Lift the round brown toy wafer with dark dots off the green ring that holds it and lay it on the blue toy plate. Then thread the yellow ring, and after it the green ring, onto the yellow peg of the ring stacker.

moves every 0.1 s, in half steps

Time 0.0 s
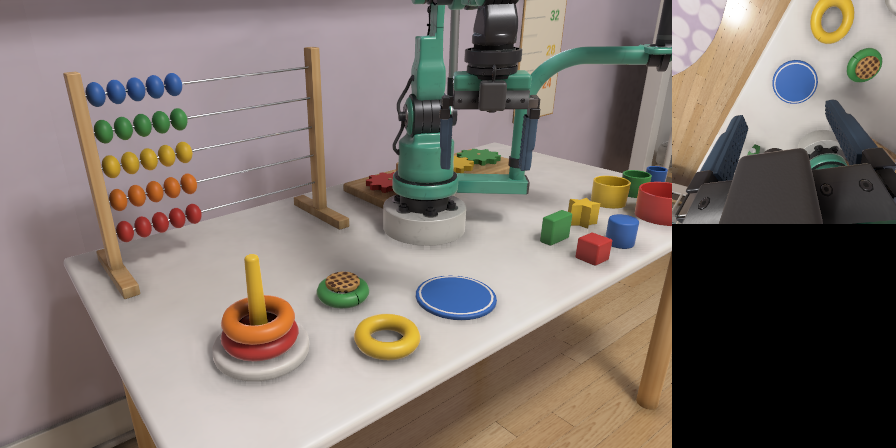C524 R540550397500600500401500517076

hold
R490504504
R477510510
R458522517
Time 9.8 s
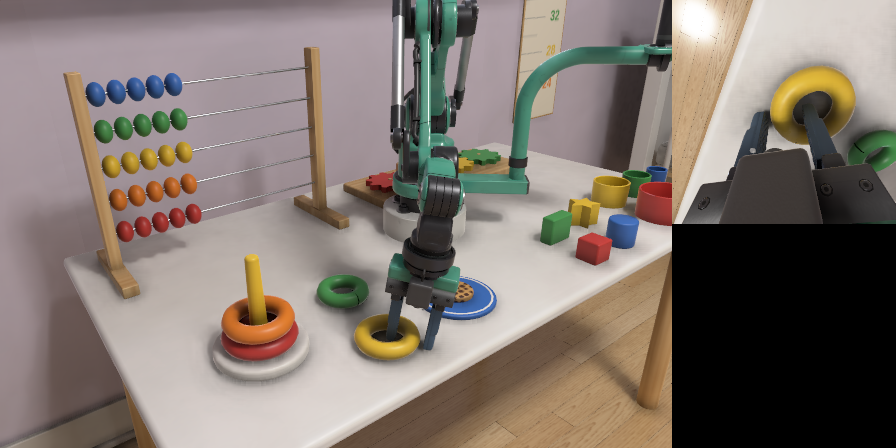C524 R518600384485599504405484525025

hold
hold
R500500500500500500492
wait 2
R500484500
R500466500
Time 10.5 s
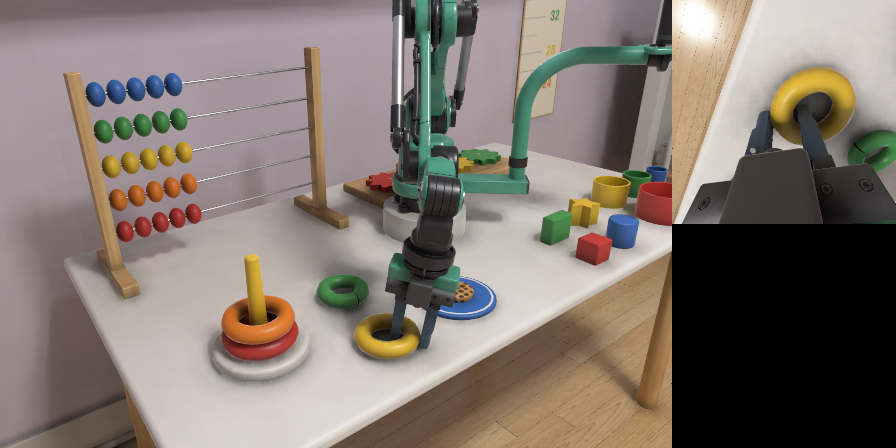C524 R518599384485599504405484525024

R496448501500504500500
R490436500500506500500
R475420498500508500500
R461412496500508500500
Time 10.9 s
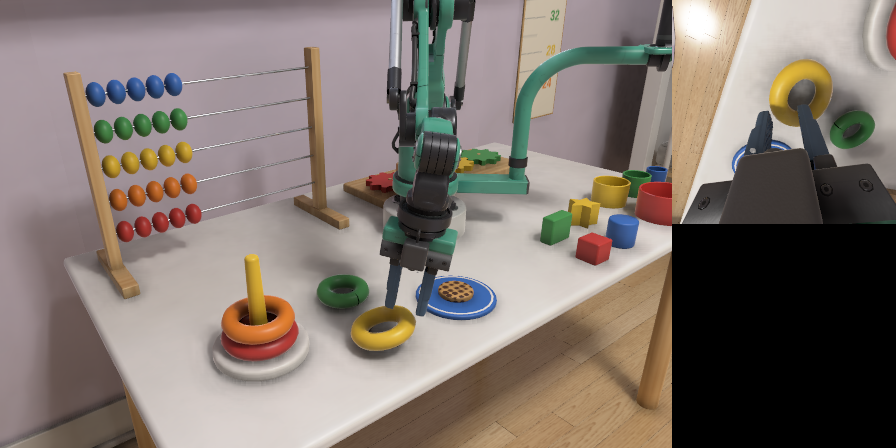C524 R515586384485599505405485529019

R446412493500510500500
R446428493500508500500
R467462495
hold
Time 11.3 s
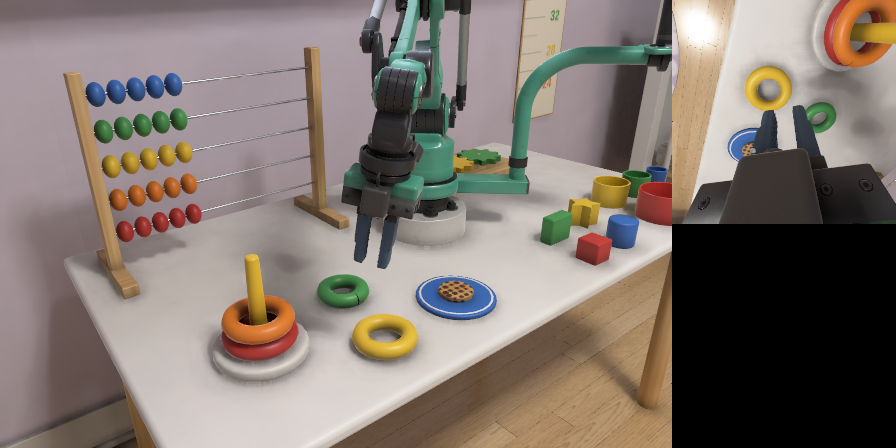C524 R506572383486599506407485534016

hold
R502502500500500500518
R510510500
R520524501
R527542502
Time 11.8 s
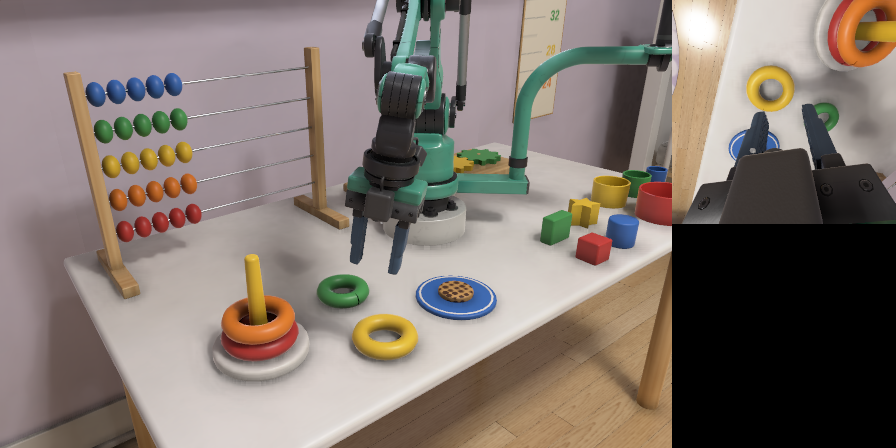C524 R508574383486599506407485534034

R531556501
R535564500
R535564500
R531552501500500502500
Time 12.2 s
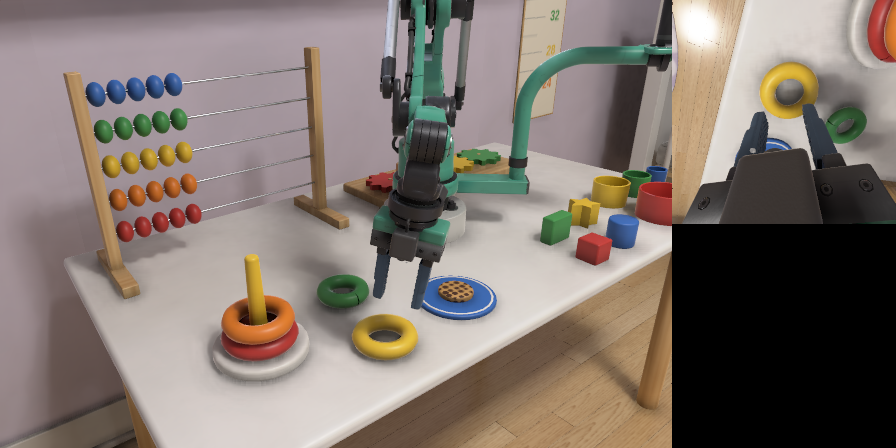C524 R515586383486599506407485534034

R525538502
R514520502
hold
hold
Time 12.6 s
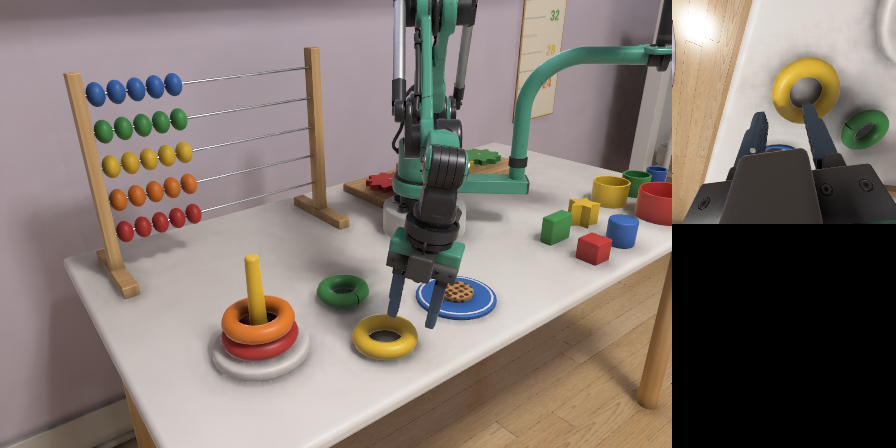C524 R518591384485599506407484534034

hold
R498514500
R496528501
R496536501
R496534501
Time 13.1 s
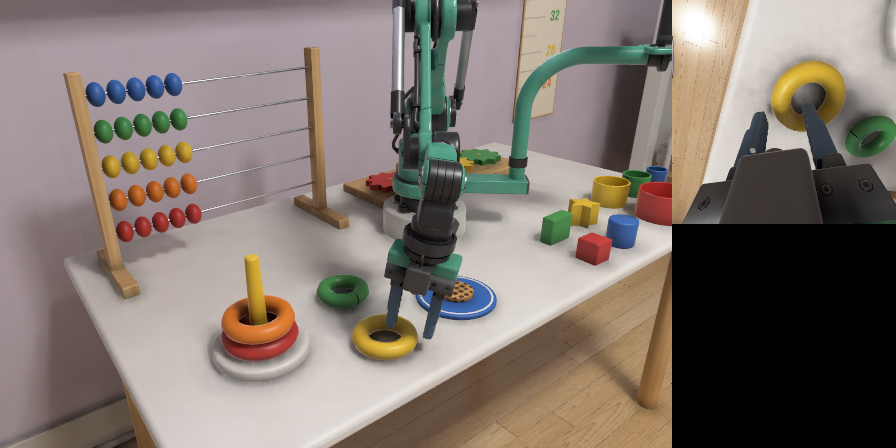C524 R517596384485599506407484534034

R496524501
R496516501
hold
R500502500
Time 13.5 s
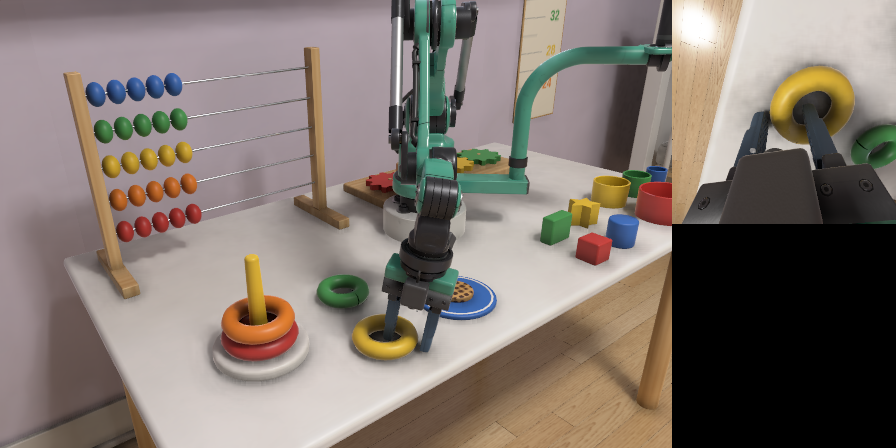C524 R517600384485599506407484534034

hold
R500500500500500500484
hold
hold
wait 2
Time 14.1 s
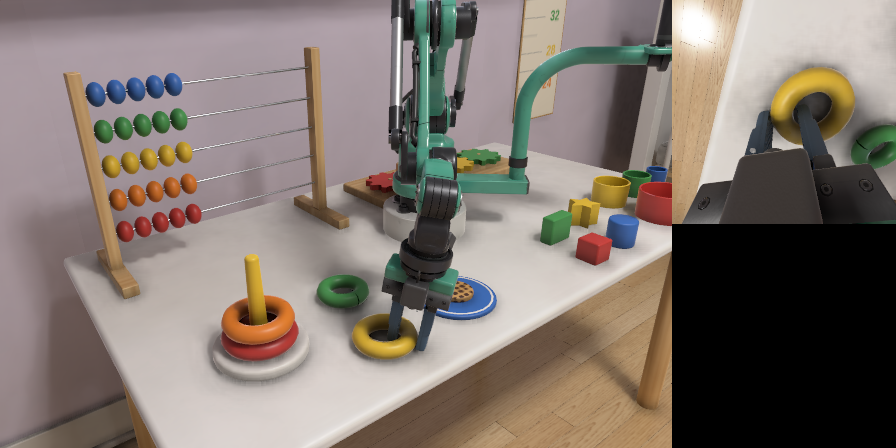C524 R517600384485599506407484534024

hold
R500500500500500500492
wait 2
R500484500
R500466500
R496448501500502500500
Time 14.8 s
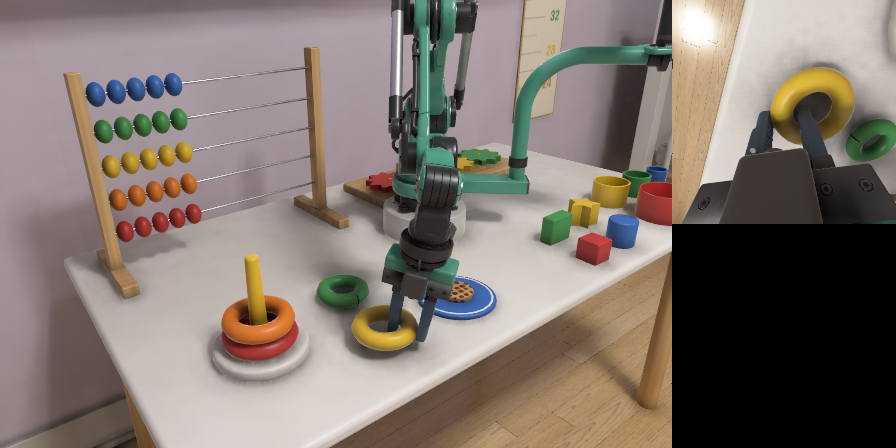C524 R517595384485599506407484534024

R490438500
R477424498500504500500
R463412496500504500500
R448410494500506500500
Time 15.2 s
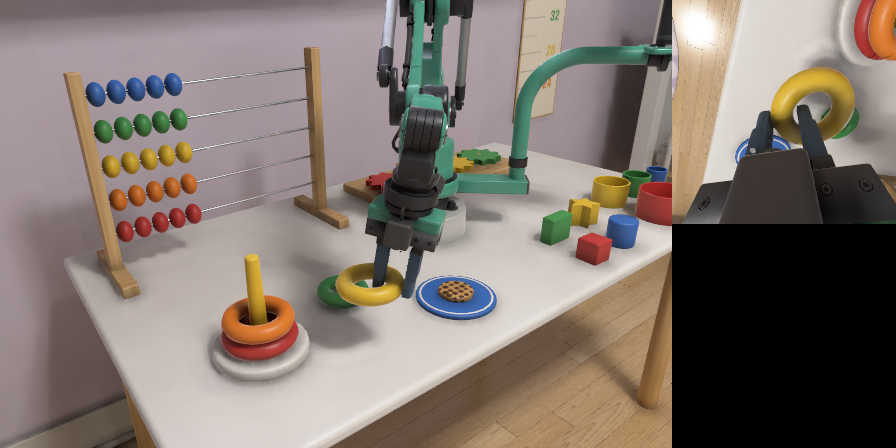C524 R511579383486599506408484536024

R436416492
R423426490498504500500
R413438490498506500500
R407456489500506500500
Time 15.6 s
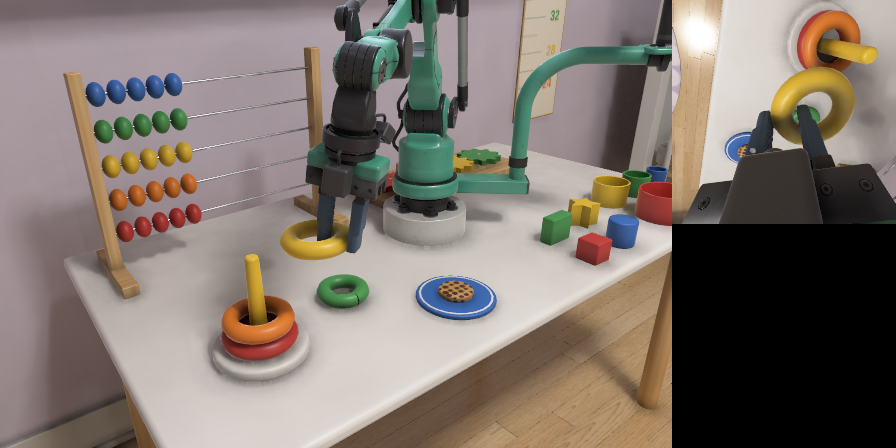C524 R495564382486599506410485540024

R407474489500504502500
R426494492500502502500
R448508494500502502500
R473510496500502500500
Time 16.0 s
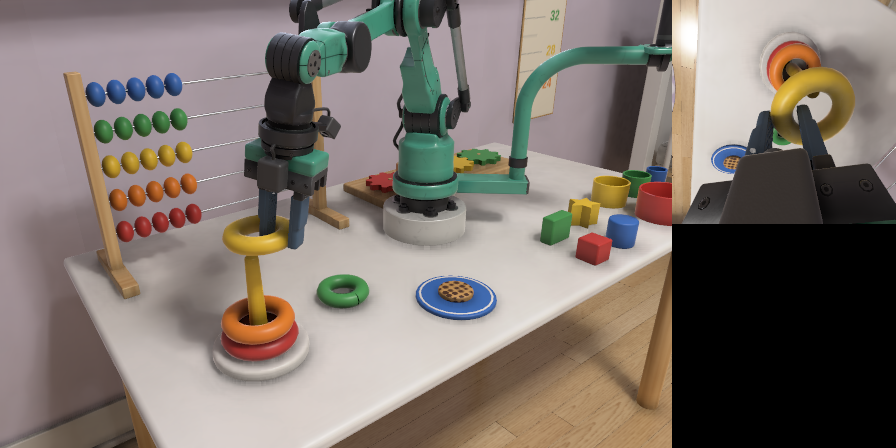C524 R481563380486599507410484541024

hold
hold
hold
R502516500
R502534498
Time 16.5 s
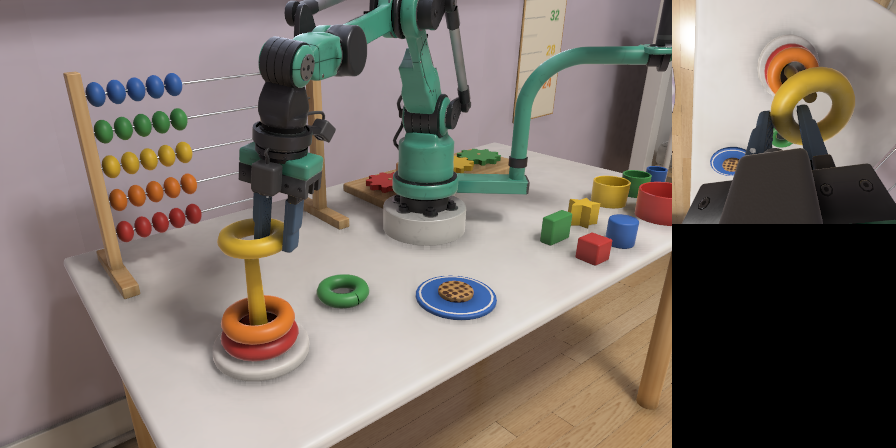C524 R481565380486599507410484542024

R500548498
R500552500
R500556502
R500556500
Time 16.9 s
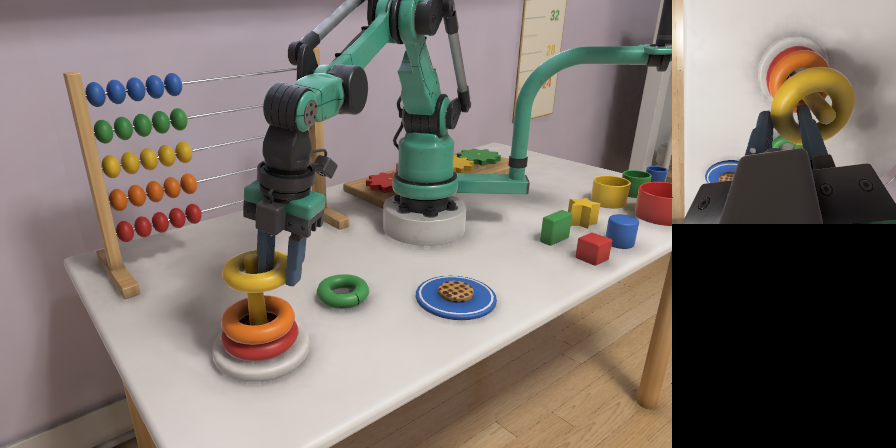C524 R481576380486599507410484542024

R500550500
R500542500
R500528500
R500518500500500500510
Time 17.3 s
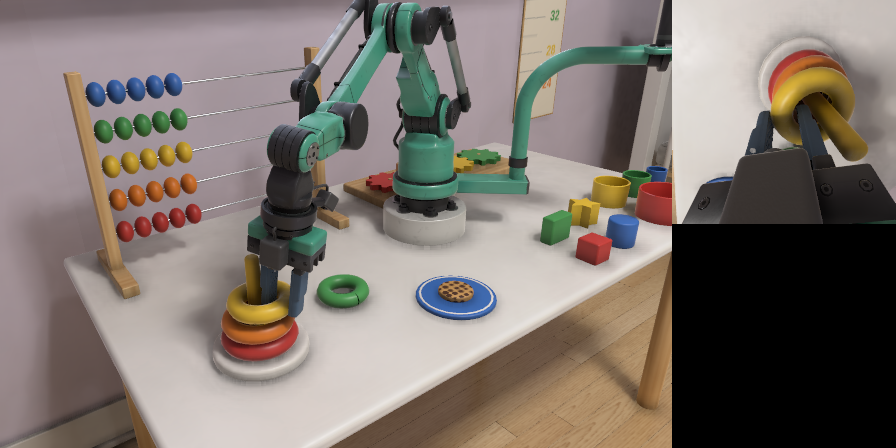C524 R481584380486599507410484542024

R500508500500500500503
hold
hold
hold
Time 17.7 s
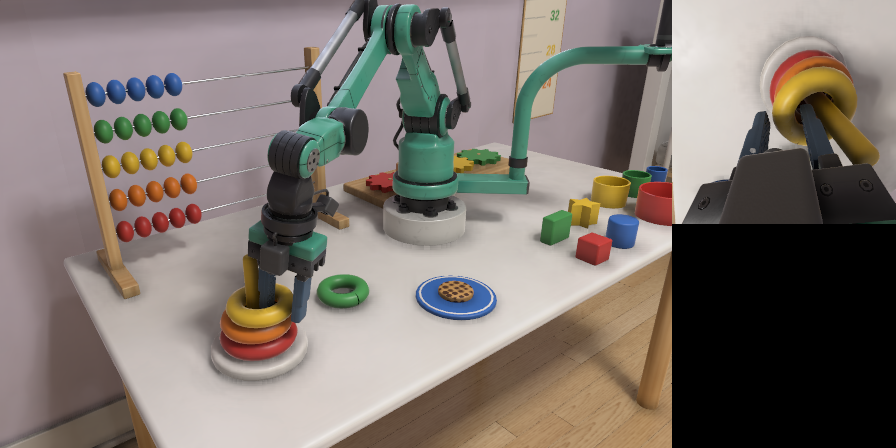C524 R481585380486599507410484542027

hold
hold
hold
R502484498
R504470497
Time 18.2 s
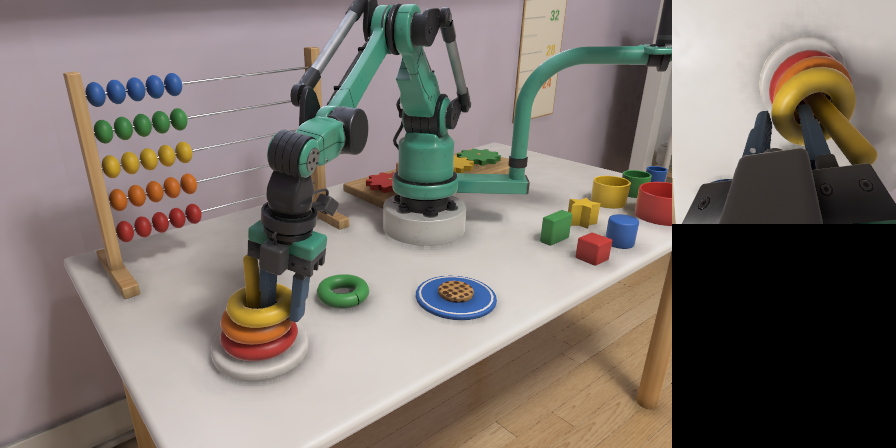C524 R481584380486599507410484542027

R508462499
R509464505
R516474522497504496500
R523490545497508494500
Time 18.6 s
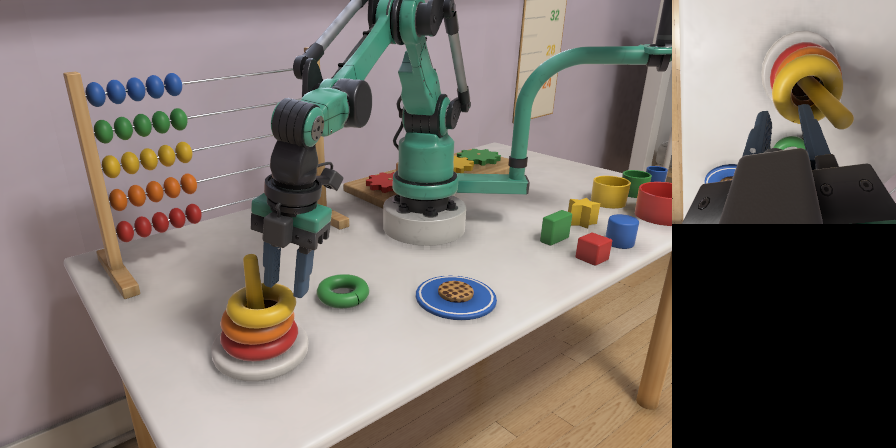C524 R483577381487599506411485543027

R531508566497510492500
R535520579496510490540
R536530583494512491540
R538536583494512491540
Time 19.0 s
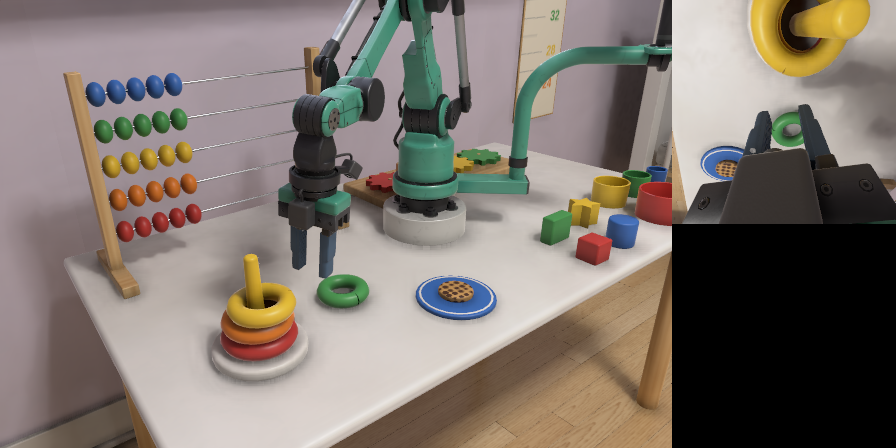C524 R490581396493600503414492550027

R535540579496512490540
R532542572496512490540
R523536555497508492528
R517528540497506496500
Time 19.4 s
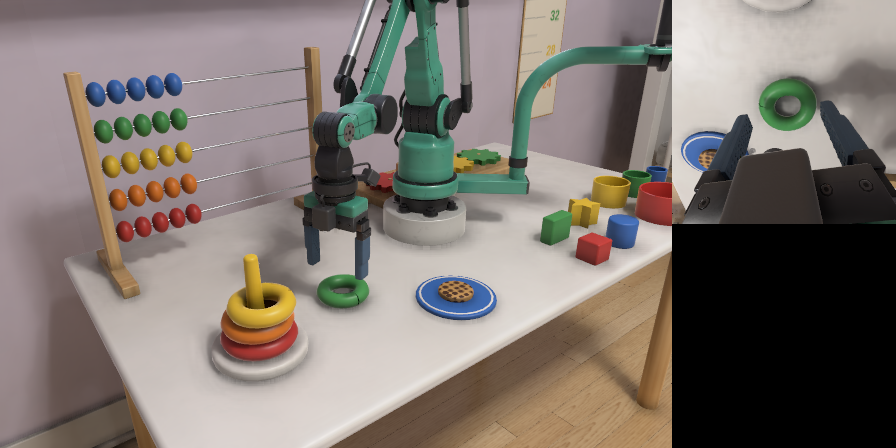C524 R497589411499600500417499556067

R509516521500502498500
hold
hold
hold
hold
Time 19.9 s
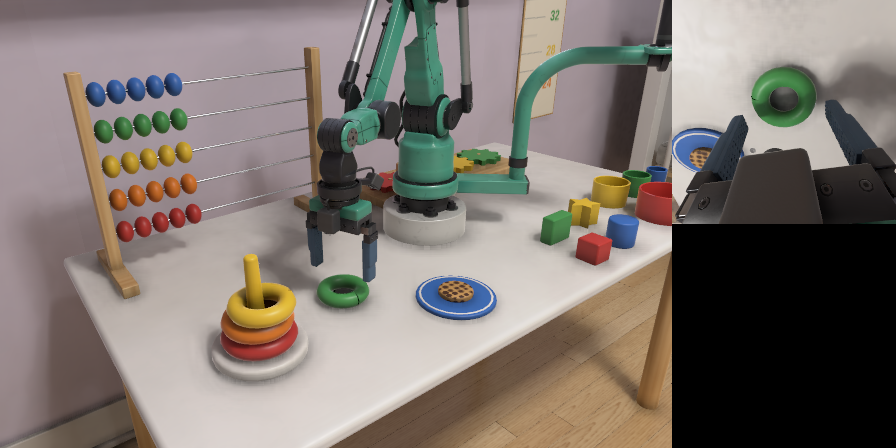C524 R498591413500600500418500557076

hold
R500516500
R500530500
R500536500
R500534500
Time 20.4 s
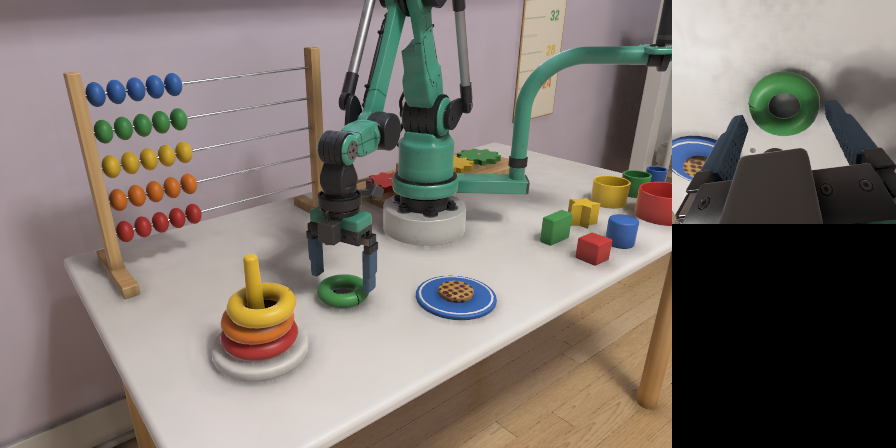C524 R498596413500600500418500557076

R500526500
R500516500
R500508500
hold
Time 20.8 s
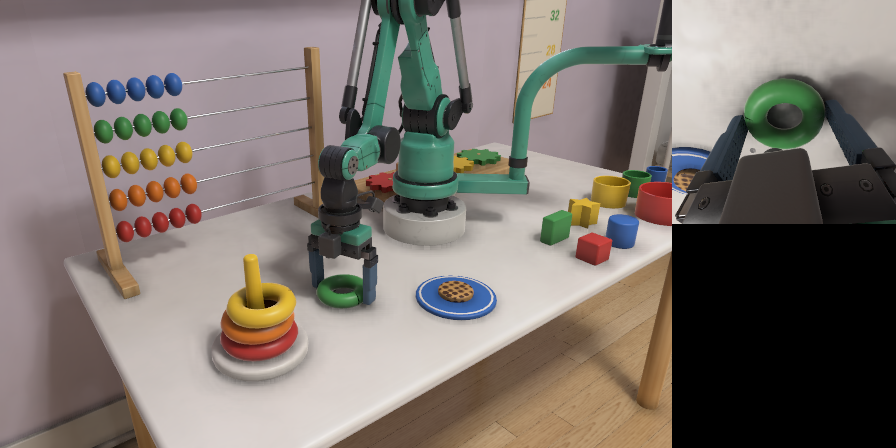C524 R498600413500600500418500557076

hold
R500500500500500500490
hold
hold
hold
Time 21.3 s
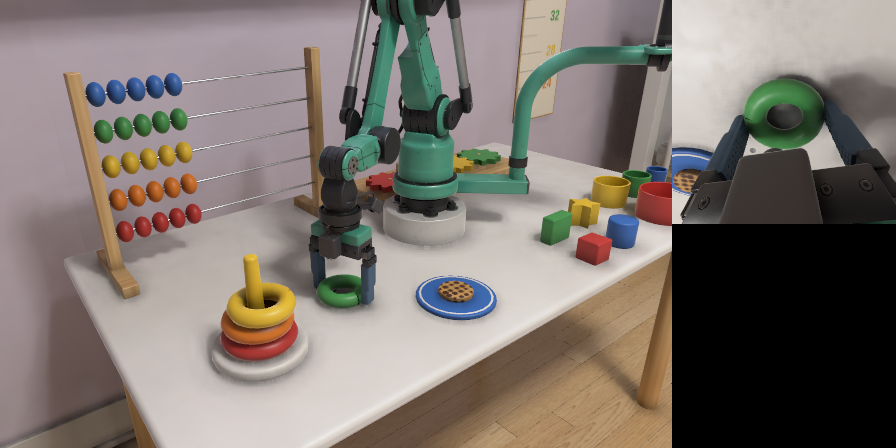C524 R498600414500600500418500557070

hold
R500500500500500500493
R500500500500500500504
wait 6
R500484500
R498466498
R495448495
R490436485
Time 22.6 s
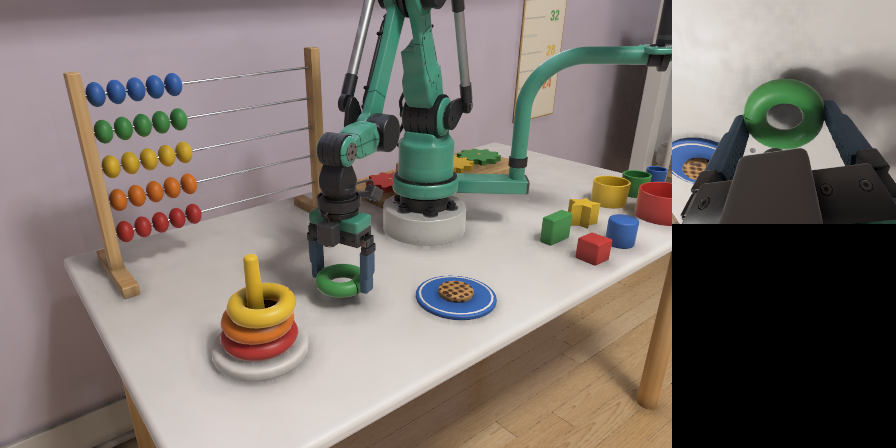C524 R498594413500600500418500557070

R479422473
R469416460
R459412450
R454418443
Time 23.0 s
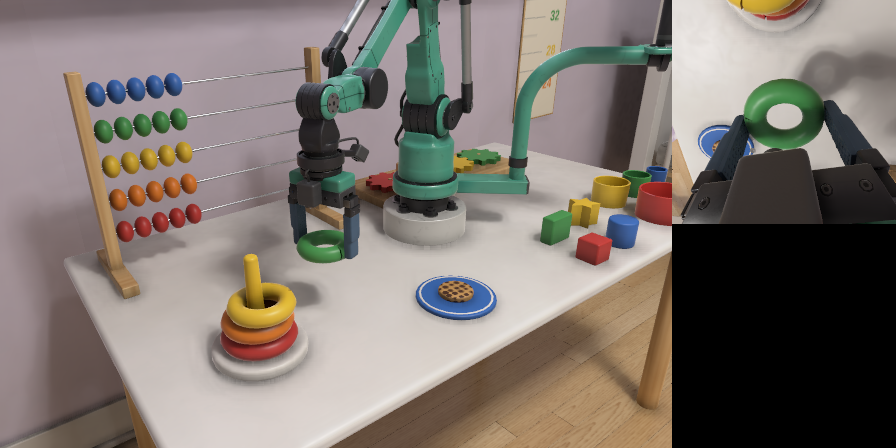C524 R492577406500600500418500557070

R449426437
R446432430
R443448426
R444466428
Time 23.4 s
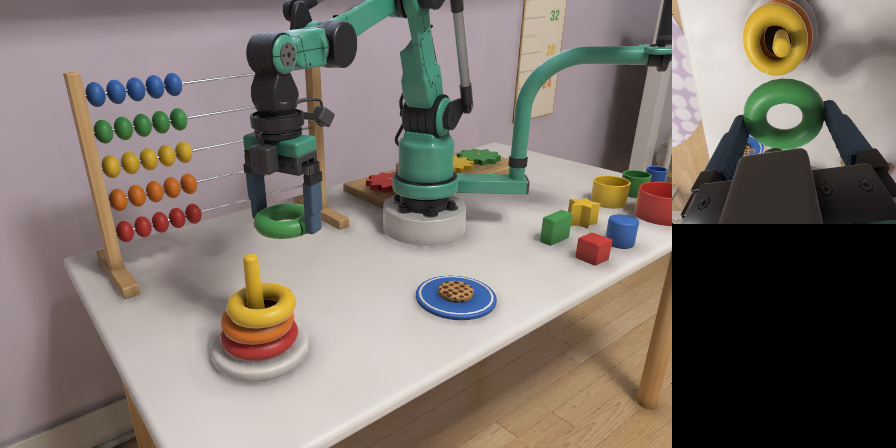C524 R481563392500600500418500557070

R455494445
R470516462
R485518480
hold
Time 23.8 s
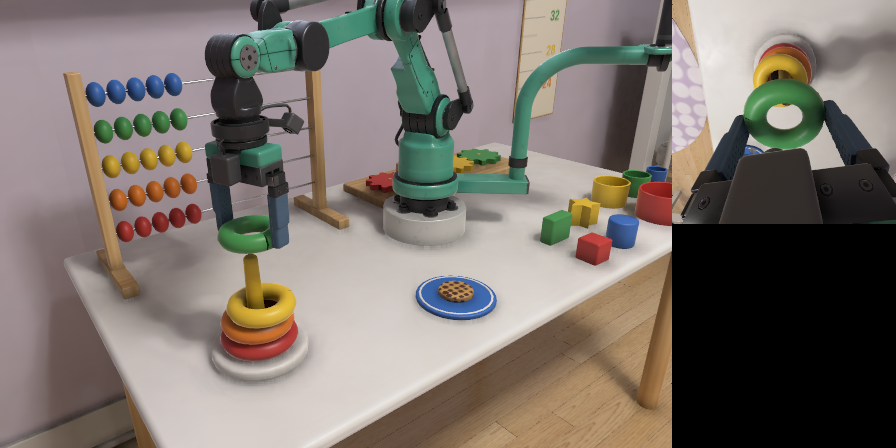C524 R474564384500600500418500557070

R500502498
hold
R502502500
R500512500
R500526500
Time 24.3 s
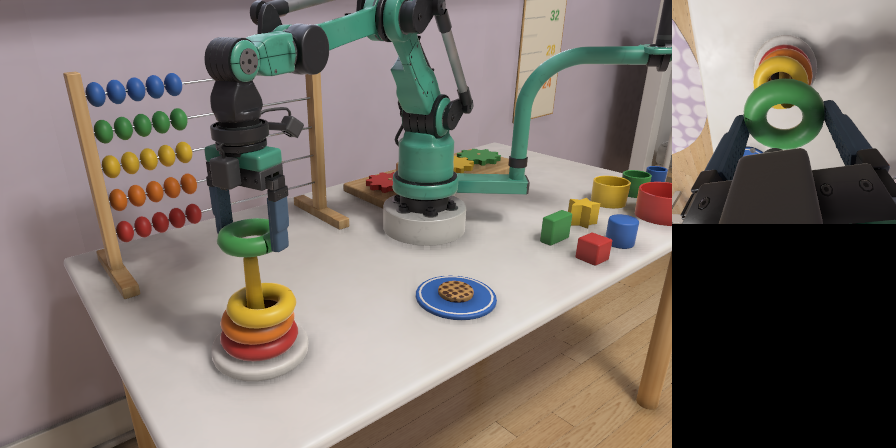C524 R474565383500600500418500557070

R500538500
R500544500
R500546500
R500544500
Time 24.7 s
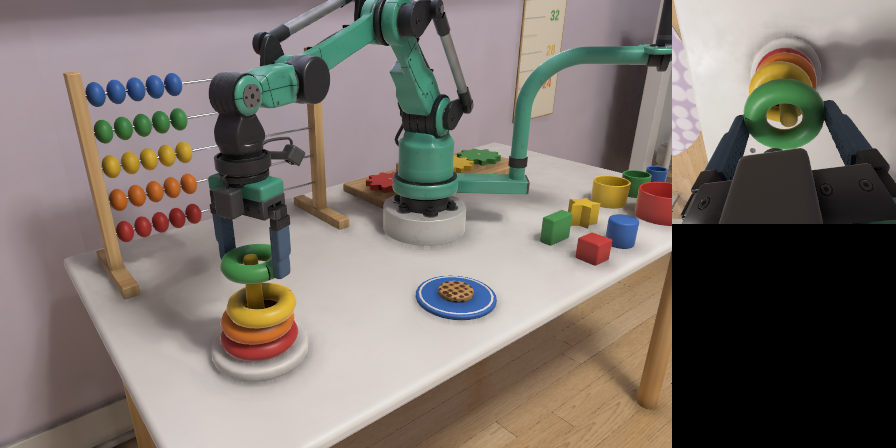C524 R474573384500600500418500557070

R500538500
R500528500
R500518500
R500512500500500500510
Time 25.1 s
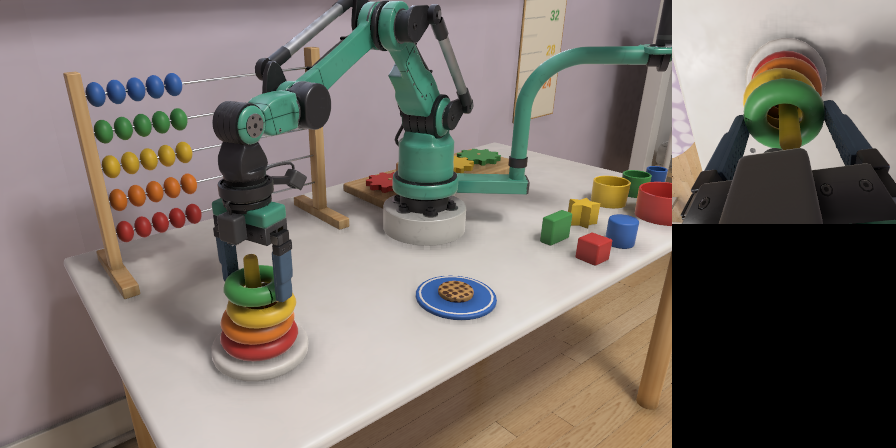C524 R474580384500600500418500557070

hold
hold
hold
hold
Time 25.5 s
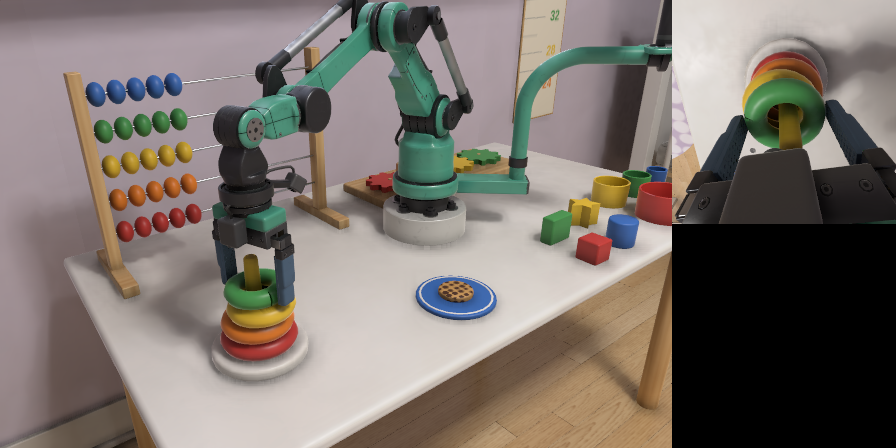C524 R474580384500600500418500557076

hold
R500480500
R500456500
R500428500
R503412504
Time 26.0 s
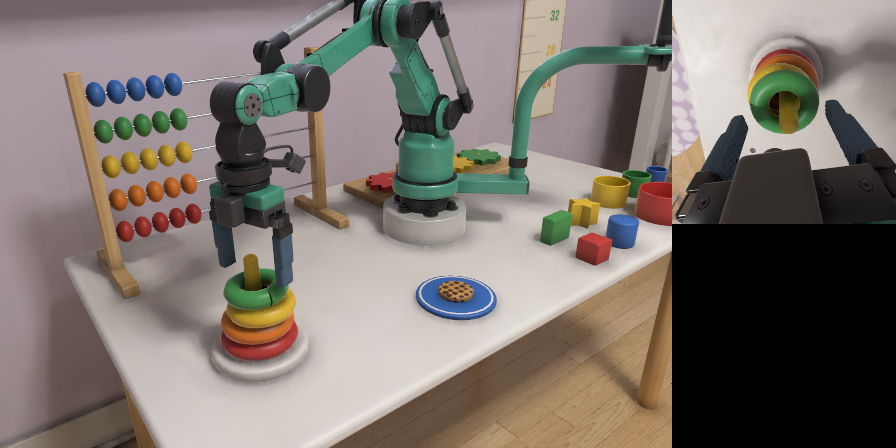C524 R474572383500600500418500557076

R513410518
R524418535
R526444538
R524466535
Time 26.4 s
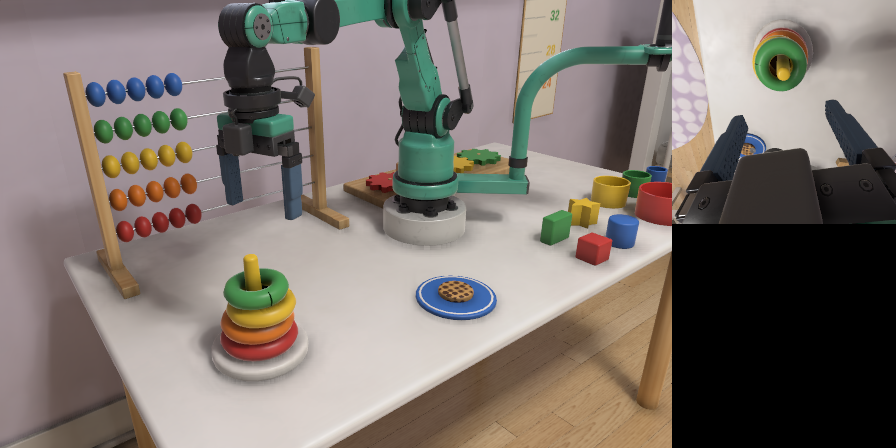C524 R478556389500600500418500557076

R513486520
R506496509
hold
hold
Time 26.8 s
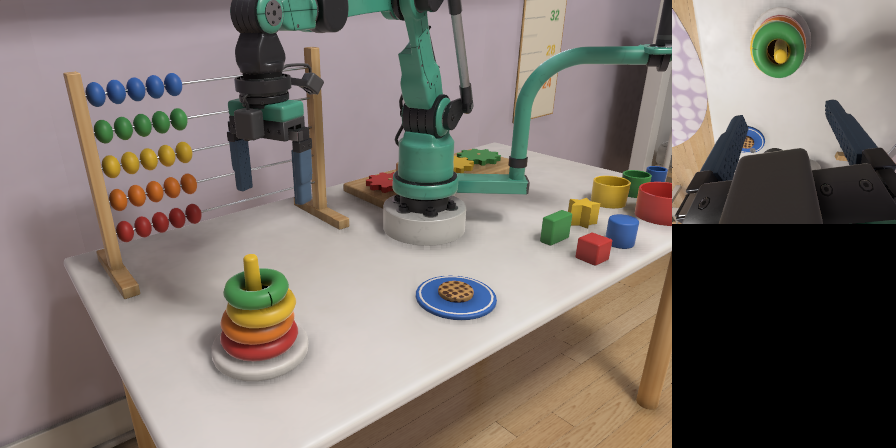C524 R479554392500600500418500557076

hold
hold
hold
hold
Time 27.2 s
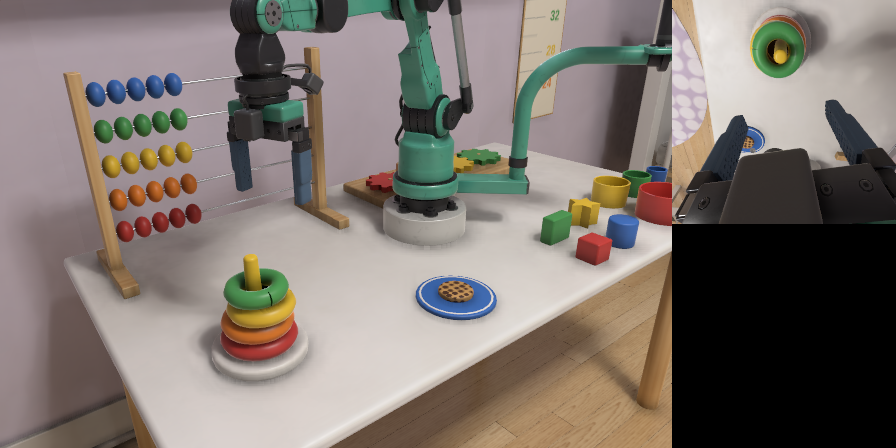C524 R479554392500600500418500557076

hold
hold
hold
hold
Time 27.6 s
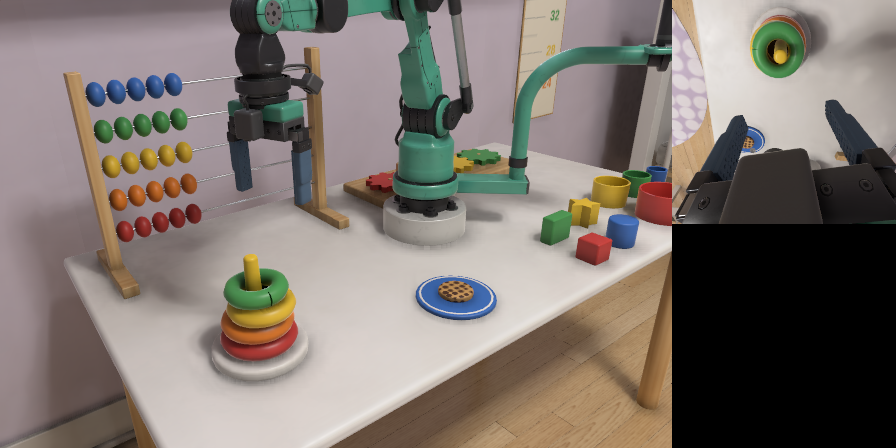C524 R479554392500600500418500557076

done
